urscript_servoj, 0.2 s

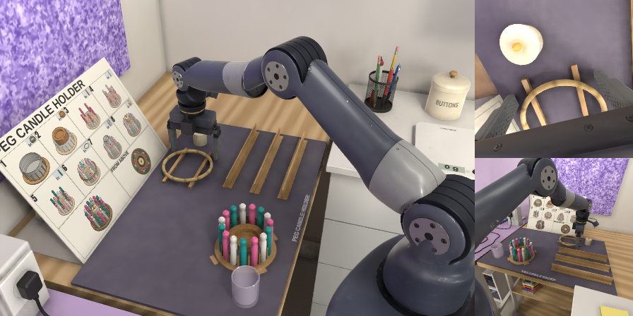R joints 2 71 36 0 73 62, 709 -17 833, 0 1 -100, -90 -44 0, 110. Torso joints 480. Base. Camera -78 623 1567, 56 -57 -60, -72 -70 -1
servoj([0.0295, 1.2359, 0.6283, 0.0062, 1.2735, 1.0796])
rq_move(0)
set_torso([0.480])
set_base([0.000, 0.000, 0.0000])

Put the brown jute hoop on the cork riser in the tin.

servoj([0.0227, 1.2343, 0.6419, 0.0059, 1.2604, 1.0857])
